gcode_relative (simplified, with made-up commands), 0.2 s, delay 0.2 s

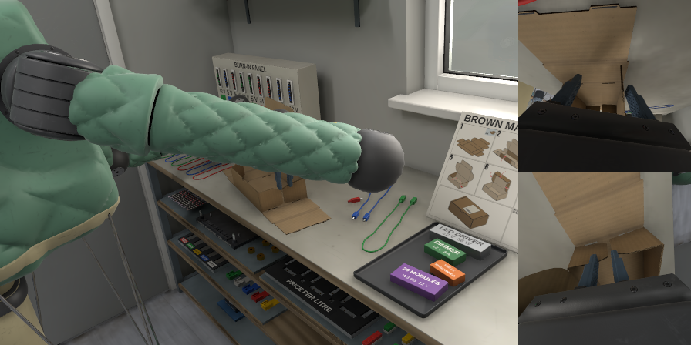R 692 -20 75, 9 16 -98, -94 34 -2, 24. L 802 269 49, -19 -53 -83, 86 -49 12, 79. Base. Camera -112 -1029 699, 53 75 -41, 77 -62 -13

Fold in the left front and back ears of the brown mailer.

T1 G91 G1 X0.5 Y-0.8 Z-0.4
T2 G91 G1 X-10.8 Y-31.4 Z-5.6 A5.9 B0.6 C4.8 S40.2
M100 (base) 0.0 0.0 0.1
